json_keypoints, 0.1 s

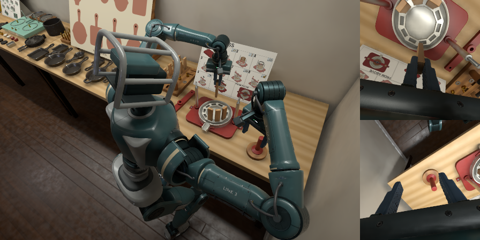R 288 -299 294, 1 1 -100, 0 100 1, 69. L 459 59 213, 0 2 -100, -58 82 1, 11. Base. Camera -122 -503 896, 33 55 -77, 80 -59 -8
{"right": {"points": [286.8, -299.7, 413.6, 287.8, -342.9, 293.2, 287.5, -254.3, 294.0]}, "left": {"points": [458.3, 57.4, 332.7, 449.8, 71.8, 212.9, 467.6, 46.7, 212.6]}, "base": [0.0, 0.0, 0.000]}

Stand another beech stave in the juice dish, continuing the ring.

{"right": {"points": [286.9, -300.0, 413.5, 287.9, -343.1, 293.1, 287.5, -254.5, 294.0]}, "left": {"points": [459.1, 24.8, 306.7, 453.4, 34.2, 186.8, 465.2, 18.2, 186.6]}, "base": [-0.1, -0.1, 0.000]}
